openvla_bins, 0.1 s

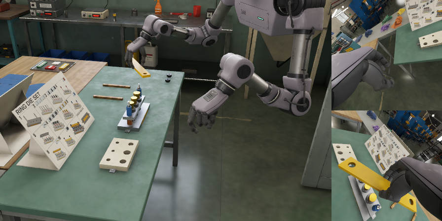R -147 -228 1624, 1 91 42, -90 19 -39, 34, tips 15 19 124, 22 68 126, 5 68 125, -13 68 122, -31 62 109. L 119 53 1059, -1 88 48, 94 -16 31, 36, tips 15 -21 124, 23 -72 125, 5 -72 126, -11 -40 66, -27 -37 59. Base. Camera 869, 2 -88 -48

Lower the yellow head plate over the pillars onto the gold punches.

125 137 129 128 139 135 51 128 128 128 128 128 128 128 128 128 128 128 128 128 128 128 128 128 128 128 128 128 96 128 128 128 128 128 128 128 128 128 128 128 128 128 128 128 128 128 128
